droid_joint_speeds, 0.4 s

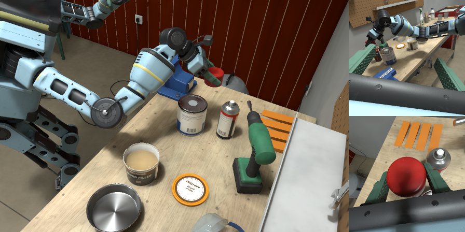R joints 88 42 -33 93 -147 89 38, 679 -393 1107, 73 -21 -65, -29 -96 -2, 63. L joints 78 30 -24 114 -66 64 -50, 436 49 1220, -7 -100 -7, -91 9 -39, 110. Torso joints 427. Camera 275 -1130 1658, 25 70 -67, 96 -29 5

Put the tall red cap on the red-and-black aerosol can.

[0.06, -0.03, -0.01, -0.31, -0.04, -0.14, -0.08, 0.47, 0.00, 0.00, 0.00, 0.00, 0.00, 0.00, 0.00, 0.00, 0.000]
